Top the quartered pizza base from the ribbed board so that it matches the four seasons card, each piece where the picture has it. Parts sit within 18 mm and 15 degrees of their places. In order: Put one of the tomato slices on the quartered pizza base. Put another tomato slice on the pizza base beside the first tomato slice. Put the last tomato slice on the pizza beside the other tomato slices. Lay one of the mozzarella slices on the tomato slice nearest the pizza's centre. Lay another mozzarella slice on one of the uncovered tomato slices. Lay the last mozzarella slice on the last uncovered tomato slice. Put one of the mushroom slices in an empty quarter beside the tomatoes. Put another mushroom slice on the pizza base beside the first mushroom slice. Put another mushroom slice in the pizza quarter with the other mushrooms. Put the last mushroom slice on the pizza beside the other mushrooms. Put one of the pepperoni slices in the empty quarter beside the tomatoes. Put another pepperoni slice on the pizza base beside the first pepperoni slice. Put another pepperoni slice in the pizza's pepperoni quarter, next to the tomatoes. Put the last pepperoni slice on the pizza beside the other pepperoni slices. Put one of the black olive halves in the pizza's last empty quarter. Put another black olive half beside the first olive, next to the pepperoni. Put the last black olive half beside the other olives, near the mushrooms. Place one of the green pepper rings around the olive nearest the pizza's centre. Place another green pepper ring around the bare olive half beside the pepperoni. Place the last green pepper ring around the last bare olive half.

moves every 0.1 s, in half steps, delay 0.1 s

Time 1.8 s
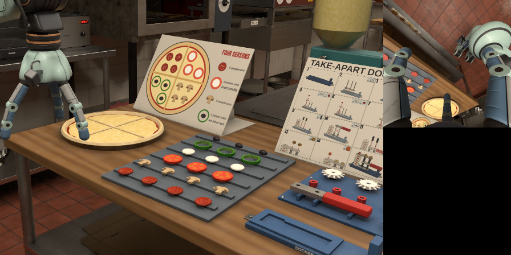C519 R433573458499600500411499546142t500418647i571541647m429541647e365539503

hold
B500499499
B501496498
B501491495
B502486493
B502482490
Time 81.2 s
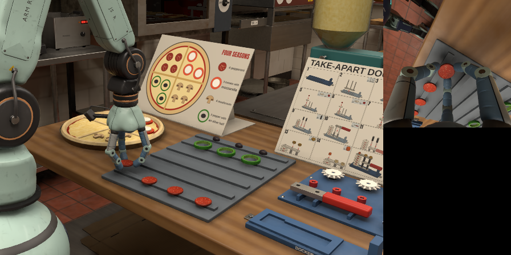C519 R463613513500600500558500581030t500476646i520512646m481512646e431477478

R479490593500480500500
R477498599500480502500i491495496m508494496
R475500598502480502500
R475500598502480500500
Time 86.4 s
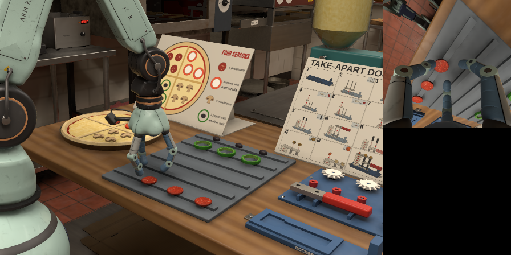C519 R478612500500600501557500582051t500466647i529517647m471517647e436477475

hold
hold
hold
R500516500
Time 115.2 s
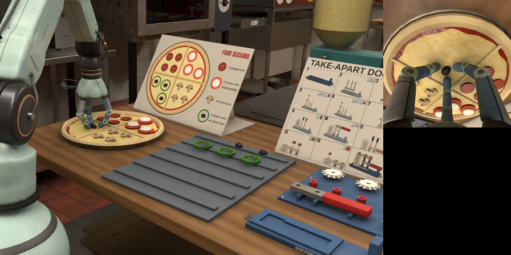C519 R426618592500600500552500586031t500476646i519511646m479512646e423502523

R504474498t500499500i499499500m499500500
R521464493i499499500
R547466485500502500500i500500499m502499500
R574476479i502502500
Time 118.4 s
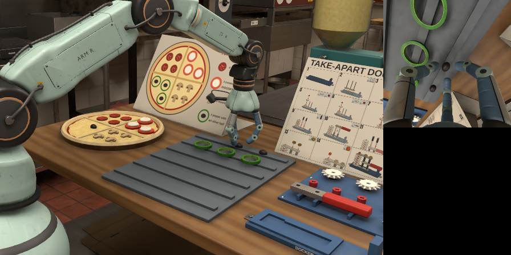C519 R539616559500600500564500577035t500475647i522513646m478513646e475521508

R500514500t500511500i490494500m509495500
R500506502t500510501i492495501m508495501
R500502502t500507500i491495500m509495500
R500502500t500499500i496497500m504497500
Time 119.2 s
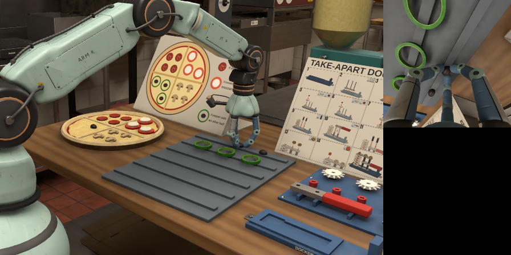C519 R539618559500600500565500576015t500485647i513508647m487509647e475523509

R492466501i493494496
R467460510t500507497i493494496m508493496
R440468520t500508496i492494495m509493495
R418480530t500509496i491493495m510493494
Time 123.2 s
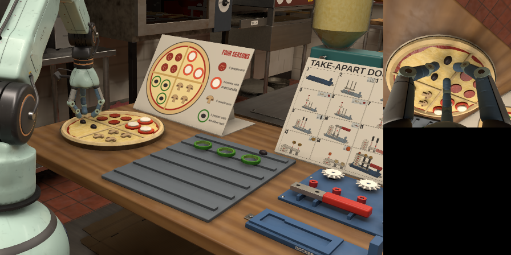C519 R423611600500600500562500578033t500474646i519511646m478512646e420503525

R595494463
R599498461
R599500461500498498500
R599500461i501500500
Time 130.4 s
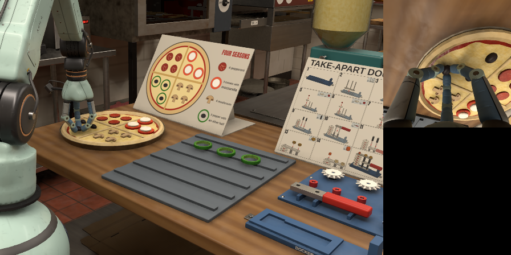C519 R418617579500600500563500577013t500484647i512508646m488506646e419494515

R500504500t500497500i503502500m497502500
R500502500t500495500i504502500m495503500
Rt500493500i507503500m493504500
Rt500492500i507503500m495503501
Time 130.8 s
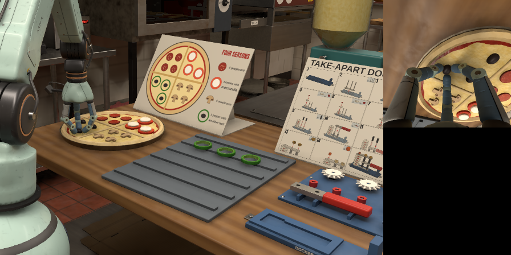C519 R419618579500600500563500577020t500482646i515510646m485509646e419494516

Rt500493500
R500498500i504502500
R502482500t500497501i501500501
R510466499t500497500i500499500
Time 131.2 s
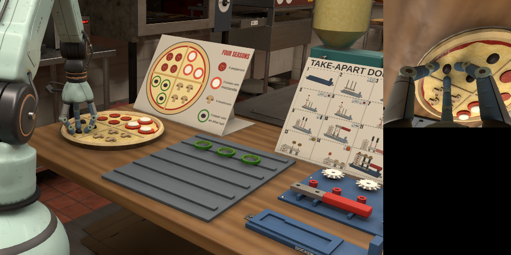C519 R419617579500600500563500577033t500474646i521513646m481511647e419494516

R535464492t500495500i503501500m496502500
R561472484t500490500i509505500m489506500
R581484482t500487500i514508500m484509500
R592496478i512507500
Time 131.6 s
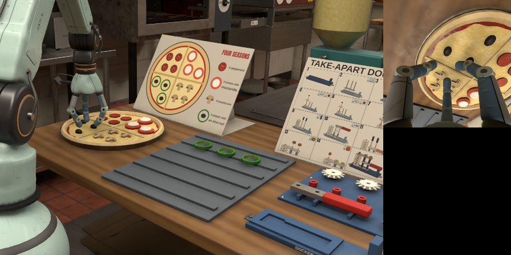C519 R428610576500600500563500577045t500467647i526515647m475514647e422491511

R594500477500498500500i508505500
R594500477
R594500479
R596500479
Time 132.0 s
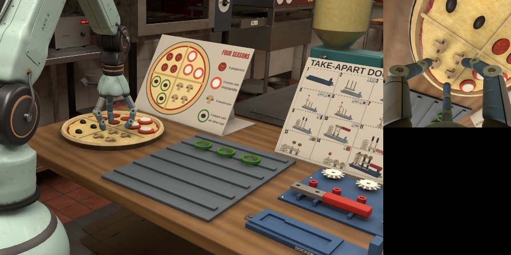C519 R449610571499600500563500578066t500459646i536520647m465520647e430490508

R594500479
R594500479498498498500
R594500477
R594500479500500498500
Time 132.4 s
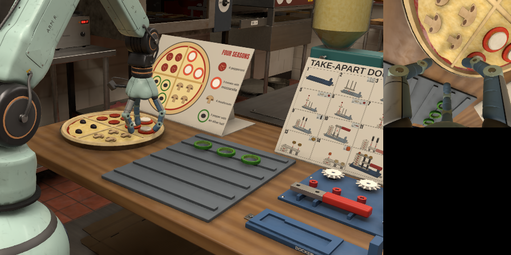C519 R470610567499600500562501579066t500459646i536521647m464520647e439492506

R594500479
R594500477
R594502477500498498500
R592504478
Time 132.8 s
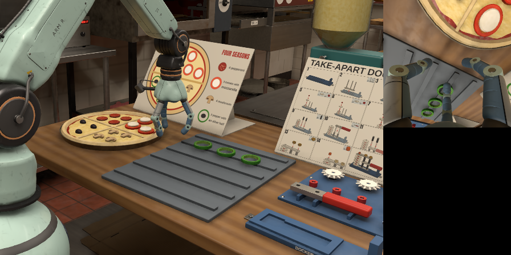C519 R490610561499600500562501579066t500459646i536521647m464520647e448495505

R586508480
R578508481
R559506486
R537502491
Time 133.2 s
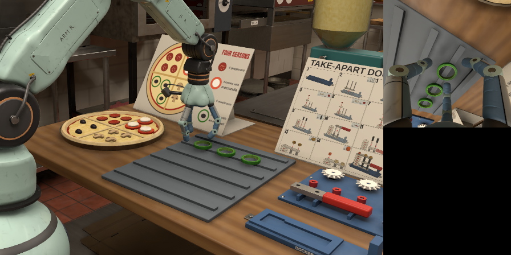C519 R509611557499600500561500579066t500459646i536521647m464520647e457500505

R516500497500498498500
R506500498
hold
R500500500
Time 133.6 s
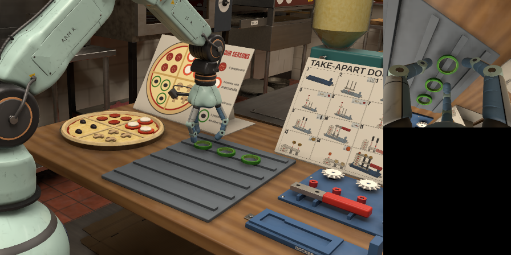C519 R512612556500600500561500580066t500459646i536521647m464520647e459502505

R500502500
R500516502
R502528502i499499500m501500500
R502530502t500504500i494497499m506497499
R500524500i496498500m504498500
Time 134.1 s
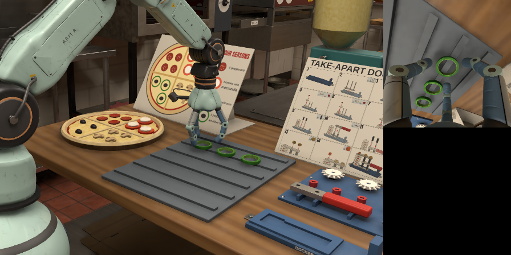C519 R512615557500600500561500580066t500459646i536521647m464520647e460504506

R500516500t500512500i490494500m510494500
R500508500t500501500i499499500m501499500
Rt500504499i494496498m506496498
Rt500501500i498499500m502499500
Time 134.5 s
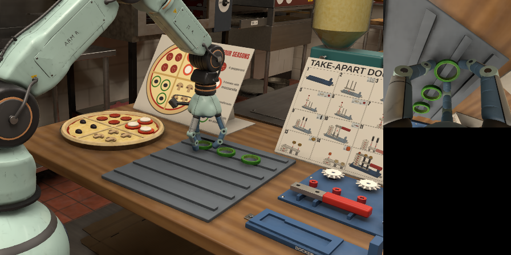C519 R512618557500600500561500580051t500467647i529517647m471517647e461505507

Rt500506499i493496499m506497499
Rt500509498i490495497m510495497
R500496500t500510497i488493496m512493496
R498480500
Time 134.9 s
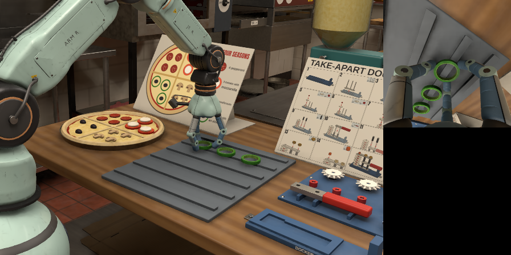C519 R512619557500600500561500580048t500467646i527516646m472516646e461505507

R492464503
R469462512t500508498
R442468524
R419482534498498500500
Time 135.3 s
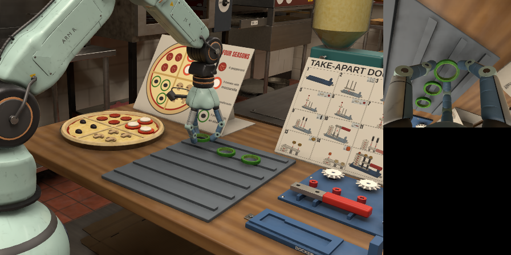C519 R509612558500600500561500579047t500468646i527516646m473515646e458502505

R403494539
R399498541500498502500
R399500541
R401500541500498502500
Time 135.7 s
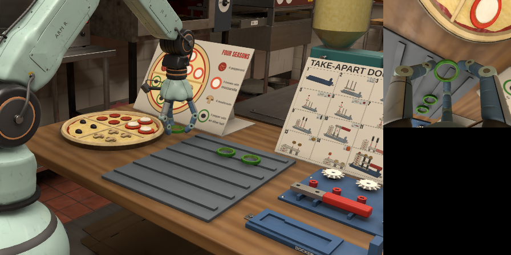C519 R489610566501600499560500580047t500468646i527515646m473515646e448497508

R401500539
R399500539502498500500
R399500541502498500500
R401500541500498502500
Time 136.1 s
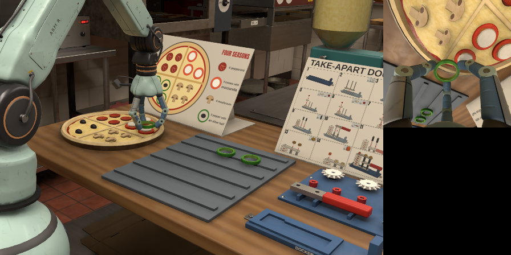C519 R467610575501600500559500581047t500468646i527515646m473515646e439495511

R399500541
R399500541500498502500
R403500539
R411504536502498502500
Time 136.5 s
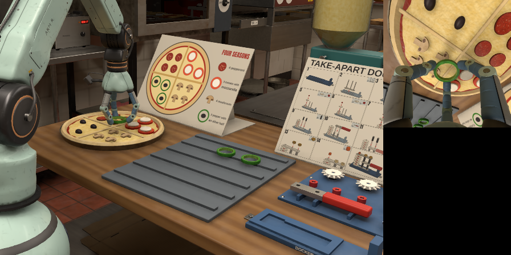C519 R445610584501600499558500582047t500468646i527515646m473515646e430496515

R424510531502498502500
R444518522500498502500
R465524514500498500500
R483526507
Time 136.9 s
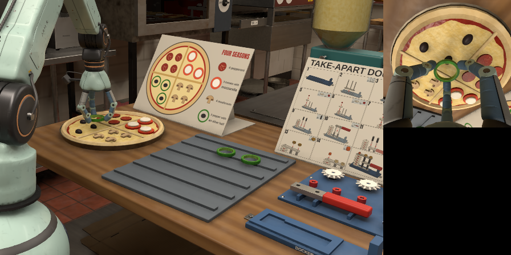C519 R429612591500600499557500583047t500468646i527515646m473515646e423499520

R496524502t500506498i492496497m508496497
R500516500t500502499i497498499m503499499
R500512500t500499500i501501500m499501500
Rt500497500i503501500m497501500
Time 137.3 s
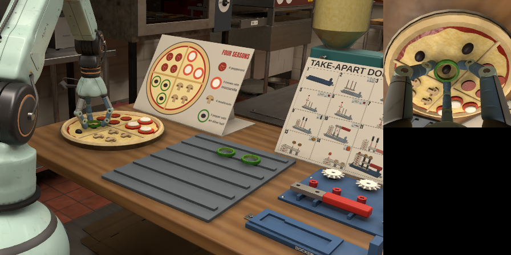C519 R426617592501600500556500583048t500467646i527516646m473516646e422501523

Rt500495500i504502500m496502500
Rt500493500i507504500m493504500
Rm493505500
Ri504502500m493504500
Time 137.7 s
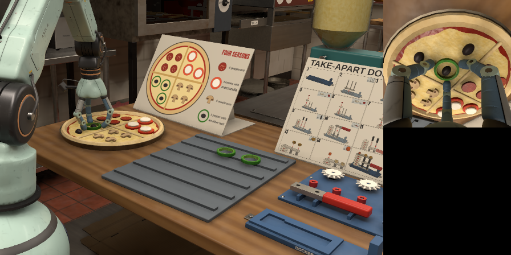C519 R426618592501600500556500583056t500462646i531518646m469517646e422501523

R502498500t500500501m495503500
R502482498m497502501
R508466497t500499500i501501500
R531464484m501500501
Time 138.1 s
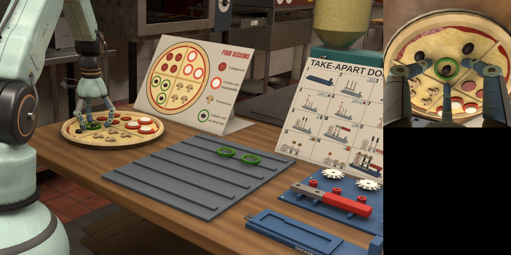C519 R427616591501600500556500583066t500460647i535520646m463521646e422501522

R558472474m502499500
R579484463
R591494458500502500500
R593498458
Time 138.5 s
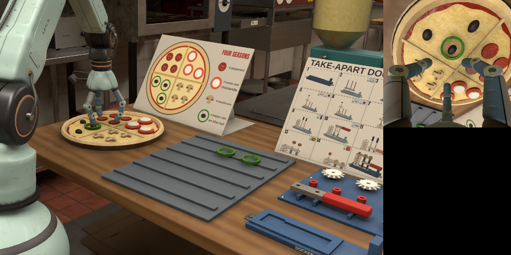C519 R438610586500600500556500583067t500458646i535520646m464521647e427496516

R593500458
R593500457498502500500
R593500457
R593500457
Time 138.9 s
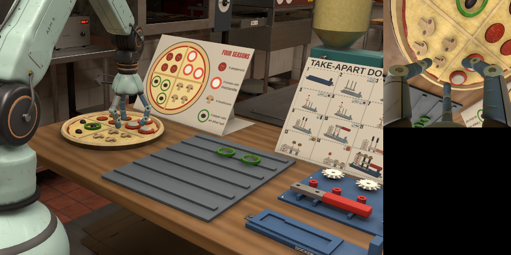C519 R458610577499600500557500582067t500458646i535520646m464521647e436494511

R593500457500502498500
R593500458
R591500458
R591500456498502498500
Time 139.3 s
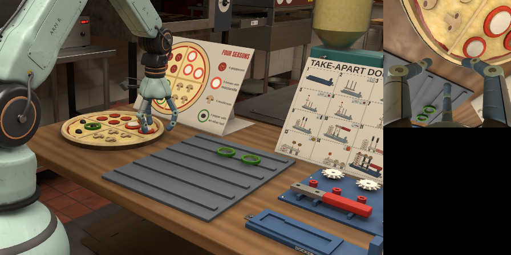C519 R479610567499600500558500581067t500458646i535520646m464521647e444495507

R593500457
R593500458
R593502457500502500500
R591502458
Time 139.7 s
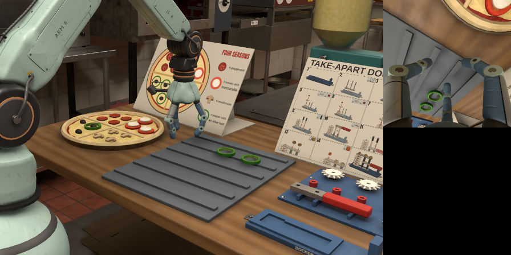C519 R502610556499600500559500581067t500458646i535520646m464521647e455498503

R591504458500502498500
R583506462
R575508465
R554506476
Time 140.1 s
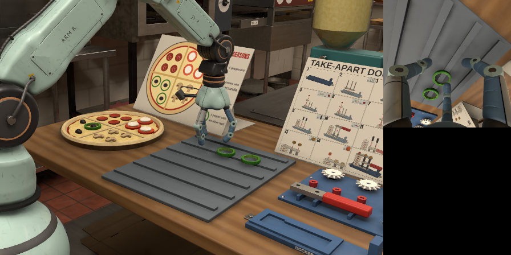C519 R519611549499600500560500580067t500458646i535520646m464521647e463502501

R535504484500502498500
R517500493
hold
hold
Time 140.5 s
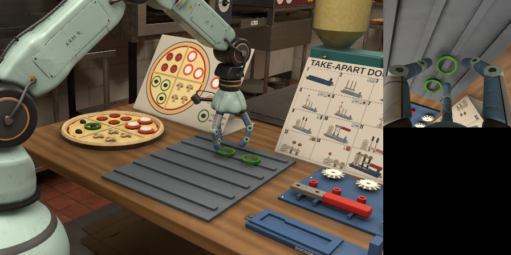C519 R528612545500600500561500579067t500458646i535520646m464521647e467505500

hold
hold
R500516498
R502530498m501499500
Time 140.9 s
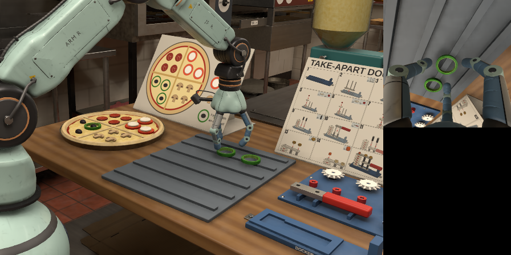C519 R528612545500600500561500579067t500458646i535520646m464521647e467505500

R502530500t500504500i495497500m505497499
R500524500i496498500m504497500
R498516500t500512500i490494500m510494500
R500508500t500506500i497498500m503498500
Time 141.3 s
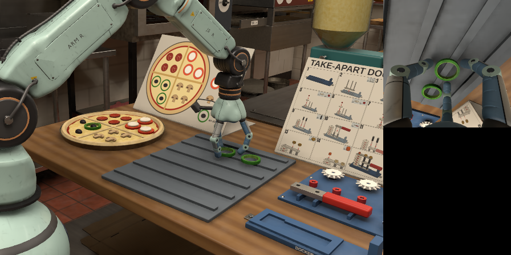C519 R528618544500600500561500579057t500463646i531518646m468518646e469508501

Rt500504499i495497499m505497499
Rt500506498i491495497m509495497
Rt500508497i488493496m512493496
Rt500508498m511494497
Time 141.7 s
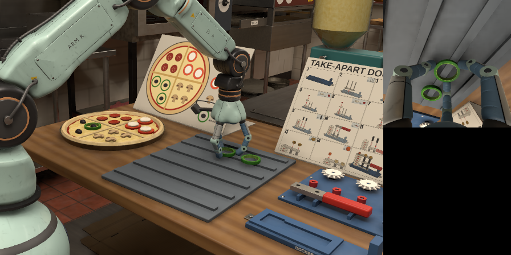C519 R528619544500600500561500579049t500467646i528516646m471516646e469508501

R500496500t500508498i490494497
R498482502
R492466503
R469462516
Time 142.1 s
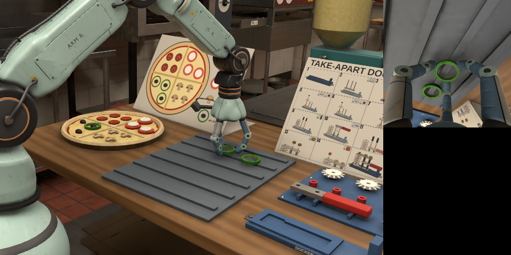C519 R527615545500600500561500579048t500467646i527516646m472516646e467506501

R444466528
R425480539
R411492546498502502500
R406500549
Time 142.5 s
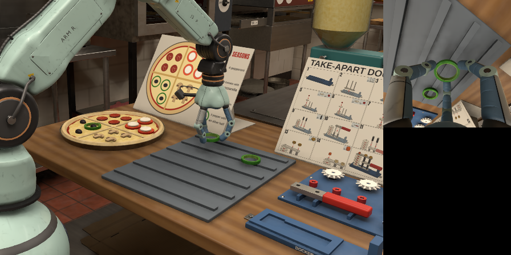C519 R514610551500600500561500579048t500467646i527516646m472516646e461501502

R406502547
R406500547
R404500549
R406498549
